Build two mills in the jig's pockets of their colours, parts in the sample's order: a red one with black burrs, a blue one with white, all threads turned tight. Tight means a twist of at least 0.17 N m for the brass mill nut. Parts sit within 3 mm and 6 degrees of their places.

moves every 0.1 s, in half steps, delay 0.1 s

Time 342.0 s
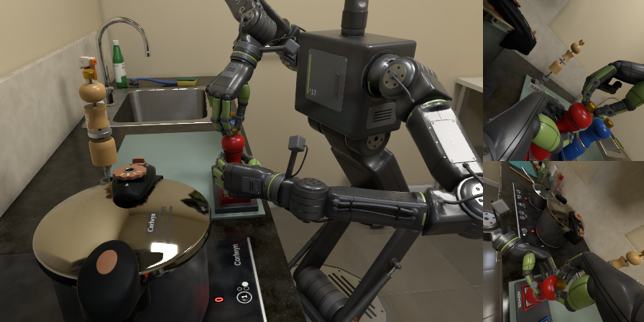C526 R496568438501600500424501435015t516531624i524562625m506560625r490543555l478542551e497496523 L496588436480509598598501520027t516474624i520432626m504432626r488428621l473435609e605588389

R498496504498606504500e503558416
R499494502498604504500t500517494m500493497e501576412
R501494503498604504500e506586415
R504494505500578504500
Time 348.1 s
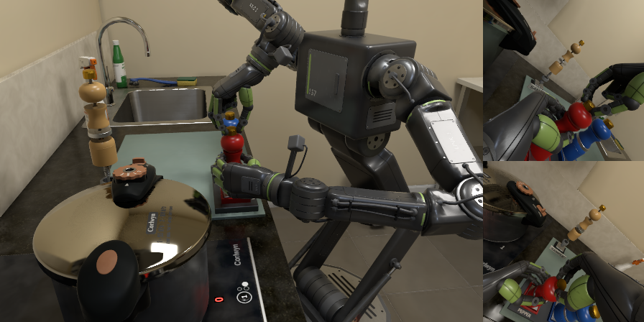C526 R495569437501600499400501500015t515532624i525561625m506562624r490542556l478541551e497504512 L496588436480509598598501520026t516474624i520433626m505433625r487428622l472435609e605588389

R502494505501554503500
hold
hold
hold
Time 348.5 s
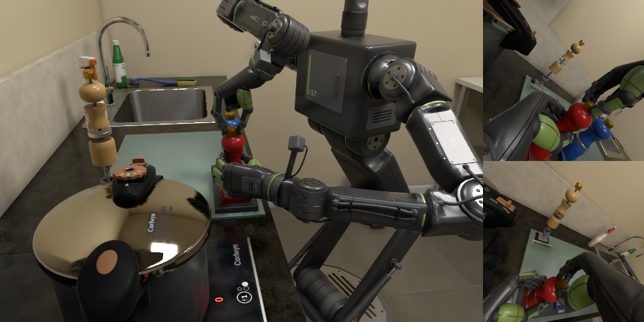C526 R495569438500600500406500533015t514532624i524561625m506562625r490542556l478541551e498514502 L496588436480509598598501520027t516474624i520433626m505433625r487428622l472435609e605588389

hold
R499494506502488501500t502515495i498492497m500495498r500501500
R499494506502470501500t501507498i499496499m500498499
R497494505503440499500t499500500i500501500m500501500r500499500
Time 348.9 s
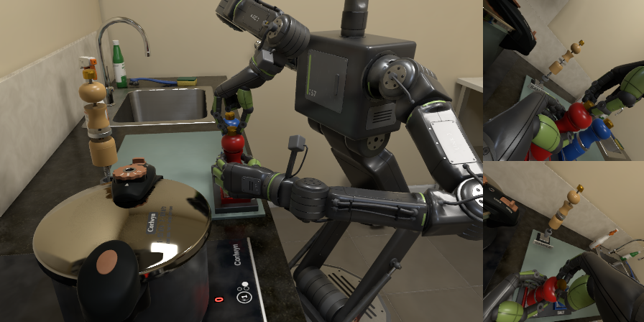C526 R495569438500600500403500523015t515531624i524561625m506562624r490542556l478541551e497513504 L496588436480509598598501520027t516474624i520433626m505433625r487428622l472435609e605588389

R499496506504416497500t499498500i500503500m500503500r500499500
R502498505504406497500t499497500i500505500m500505500e434522561
R503500504501402498500t499496499i500507500m500505500r500499502l500499502
R503500504501402498500r500499506l500499503
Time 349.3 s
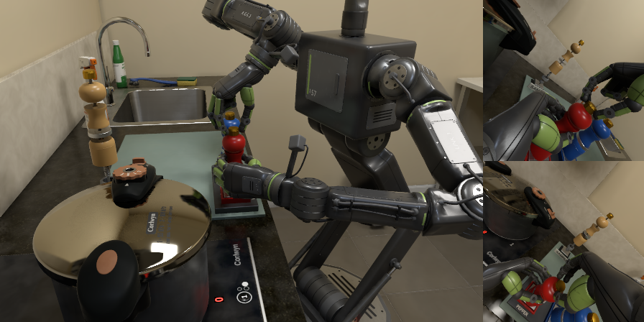C526 R495569438500600500410500457026t515525624i524566625m506567624r490541557l478541552e484516518 L497588436480509598598501520027t515475624i520433626m505433625r487429622l472435609e605588389

R503500504503402499500t500498500m500502501
R503500504504402497500t501500500l501499505
R505498503502404496500r500500502
R505498503501404498500m500501500r500500502l501499504
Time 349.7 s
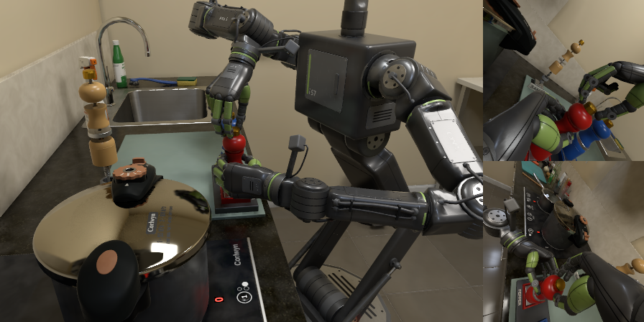C526 R495569438500600501454501411030t515524624i524569625m506569625r490540562l478540556e476523528 L497588436480509598598501520027t515475624i520434626m505434625r487429622l472435609e605588389

R503498504501406498500i499500500r500500502l500500502
R501498503501408498500r500500502
R501498503501408498500r500500502l500500501
R501498503501406498500e505538464 Lm499511496l498502500
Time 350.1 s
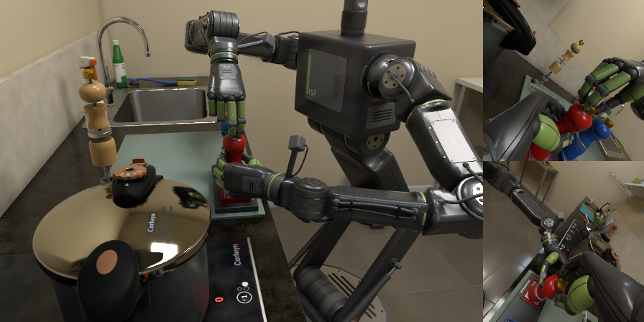C526 R495569438500600501531501405030t515524624i523569625m506570625r490540565l478539559e471538531 L497588436480509598598501520027t515475624i520434626m505434625r487429622l472435609e605588389

R503498504501404498500
R503496504501402498500e526518432
R503498504501406498500
R503496504500438500500
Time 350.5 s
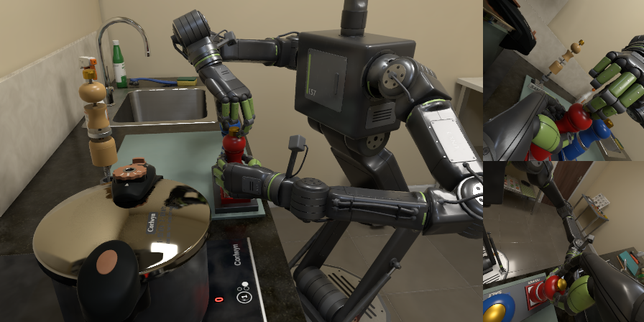C526 R495569438500600500586500449030t515524624i523569625m506570625r490540566l478539560e476542518 L497588436480509598598501520027t515475624i520434626m504433625r487429622l472435609e605588389

R501498503500476500500
hold
hold
R503498504499500502500t500502500i500497500m500496500
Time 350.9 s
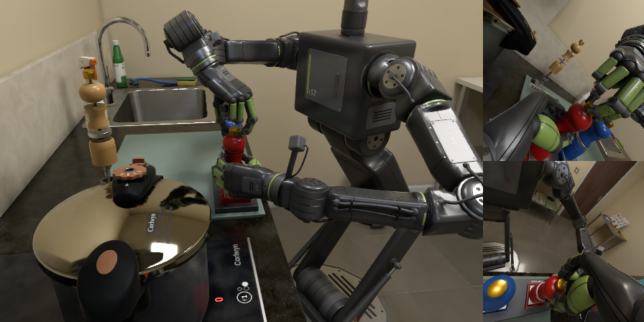C526 R495569438501600500591499459030t515524624i523569625m506570625r490540566l478539560e477542515 L497588436480509598598501520027t515475624i520434626m504433625r487429622l472435609e605588389

Rt500504500i500495500m500495500
Rm500495500
Rt500503500i500495500m500495500
Rt500503500i500495500m500495500 Lt503470489r500504499l497502500
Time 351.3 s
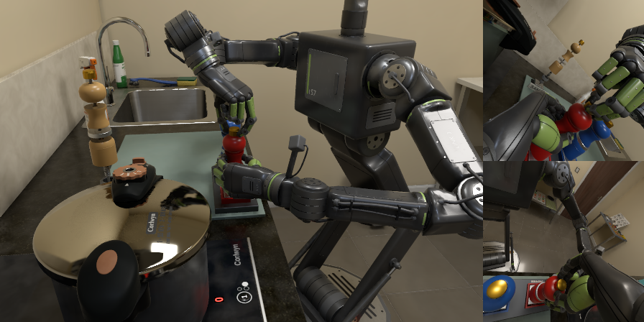C526 R495569438500600500591500459021t515528624i523564625m506564625r490540566l478539560e477542515 L497588436480509598598501520027t515475624i520434626m504433625r487429622l472435609e605588389

Ri500495500m500495500
R500498504t500501500i500499499m500499499
Rt500508498i499496498m500496498r500500498l500500498
Rt501515495i499493497m500493496r500500497l501500497
Rt501517495i499491497m500491496r500500497
